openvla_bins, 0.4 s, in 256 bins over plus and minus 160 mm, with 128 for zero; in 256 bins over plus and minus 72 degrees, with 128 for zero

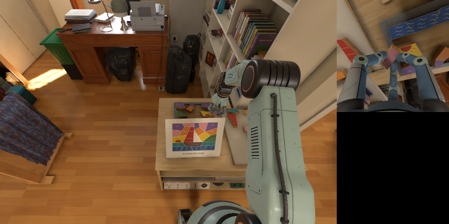R 296 -3 906, -1 63 78, -66 -59 47, 21, tips 0 -24 147, 12 9 145, -13 9 145. Base. Camera 798, 0 -60 -80

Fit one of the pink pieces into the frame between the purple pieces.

78 84 162 127 158 166 11 128 128 128 128 128 128 128 128 128 128 128 128
